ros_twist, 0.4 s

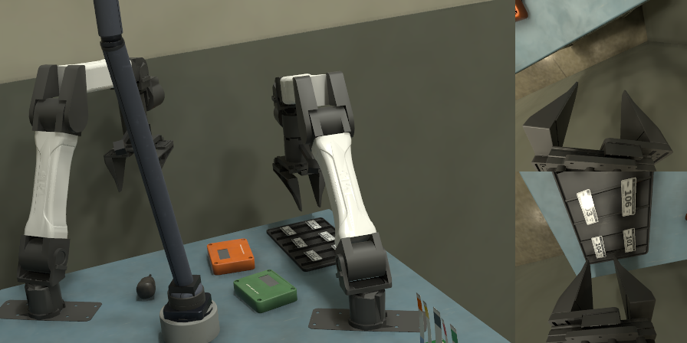R 435 -146 909, -2 -1 -100, -51 86 0, 40. L 388 221 970, -3 -2 -100, 4 100 -3, 75. Camera -1234 -446 1619, 91 22 -35, 20 -97 -9

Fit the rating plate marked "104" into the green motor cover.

right_twist: {linear: {x: -0.004, y: -0.003, z: -0.043}, angular: {x: -0.01, y: 0.02, z: 0.01}}
right_gripper: {position: 0.040}
left_twist: {linear: {x: 0.000, y: 0.000, z: 0.000}, angular: {x: 0.00, y: 0.00, z: 0.00}}
left_gripper: {position: 0.075}
